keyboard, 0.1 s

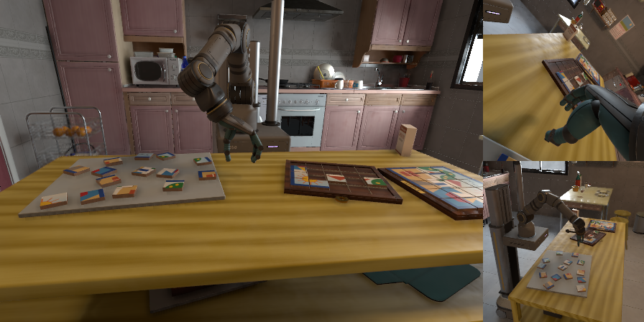R 3 211 624, -1 100 -1, 100 1 7, 50, tips 12 8 105, 18 71 105, 3 70 105. Base. Camera 1095, 1 33 94, 100 -2 0

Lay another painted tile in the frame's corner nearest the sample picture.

> a19 f5 s1 q1
